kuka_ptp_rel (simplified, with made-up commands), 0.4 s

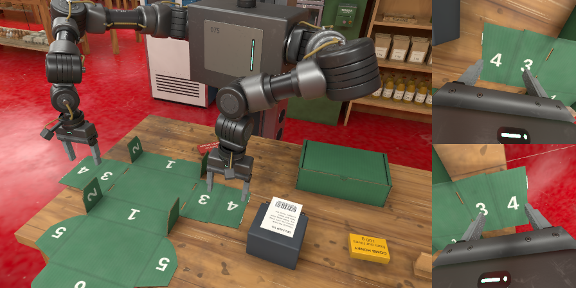R joints 103 28 -119 88 -65 15 -46, 577 -251 56, -1 6 -100, 26 -96 -6, 85. L joints 106 29 -119 119 -62 2 13, 457 193 55, 2 -6 -100, 26 -96 6, 85. Torso joints 671. Base. Camera 1038 535 665, -69 -45 -56, -55 83 1

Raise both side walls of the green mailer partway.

R: PTP_REL {A1 -0.70, A2 1.03, A3 -0.75, A4 -0.51, A5 0.45, A6 -0.80, A7 -1.58}
L: PTP_REL {A1 -0.70, A2 1.81, A3 -0.70, A4 1.64, A5 -0.01, A6 -1.94, A7 -0.26}
